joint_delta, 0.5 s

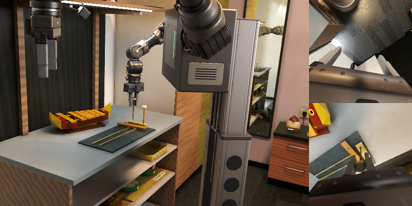R joints 84 100 -118 117 -59 -14 -22, 218 -579 134, 0 0 -100, -82 -57 0, 25. L joints -38 138 44 102 -75 34 139, 496 393 467, 0 0 -100, 0 100 0, 110. Torso joints 777. Base. Camera 350 1194 588, -14 -96 -24, -99 13 5

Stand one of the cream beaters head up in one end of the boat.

R526530522523448506503475 L500499500501501499501500 T501 B500500500
